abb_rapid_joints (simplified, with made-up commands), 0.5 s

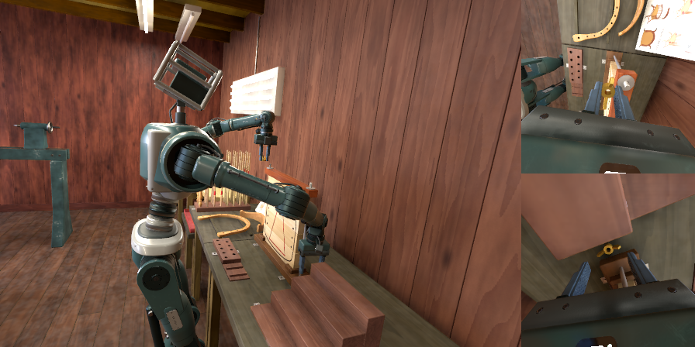R joints 73 30 -103 71 -96 64 -39, 524 -187 85, 0 3 -100, -99 13 0, 67. L joints 109 51 -89 94 -77 105 -51, 467 272 452, 0 0 -100, 100 -9 0, 22. Torso joints 473. Base. Camera -55 -1059 653, 35 92 -19, 94 -34 8
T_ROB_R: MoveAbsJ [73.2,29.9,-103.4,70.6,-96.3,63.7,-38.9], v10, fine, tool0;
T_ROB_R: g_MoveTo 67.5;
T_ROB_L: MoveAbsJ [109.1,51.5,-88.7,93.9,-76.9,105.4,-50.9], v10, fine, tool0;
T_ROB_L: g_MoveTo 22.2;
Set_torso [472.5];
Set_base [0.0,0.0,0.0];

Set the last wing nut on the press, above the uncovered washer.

T_ROB_R: MoveAbsJ [70.4,28.1,-103.5,66.6,-96.7,61.3,-40.8], v40, fine, tool0;
T_ROB_L: MoveAbsJ [107.8,47.7,-89.1,87.6,-78.5,104.5,-53.7], v60, fine, tool0;
T_ROB_L: g_MoveTo 0.4;
